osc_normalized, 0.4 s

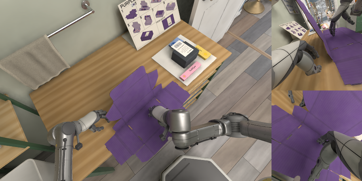R 494 -20 840, -14 0 -99, 99 4 -14, 104, tips 7 -27 125, 25 113 135, 7 113 136, -11 113 132. L 665 207 848, -18 -24 -96, -29 94 -18, 32, tips 15 -30 133, 24 -76 134, 6 -80 135, -11 -82 131. Base. Camera 365 145 1627, 40 -21 -89, -62 -78 -9

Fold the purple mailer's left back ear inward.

[0.061, -0.007, 0.044, -0.007, 0.150, 0.001, -1.00, 0.008, 0.069, 0.037, 0.000, 0.000, 0.000, 0.000, 0.000, 0.000, 0.000, 0.000, 0.000, -0.020, -0.039, -0.060, 0.075, 0.126, 0.022, 0.14, 0.000, 0.000, 0.000, -0.008, 0.002, 0.001, 0.000, 0.000, 0.000, 0.000, 0.000, 0.000, 0.000, 0.000, 0.000]
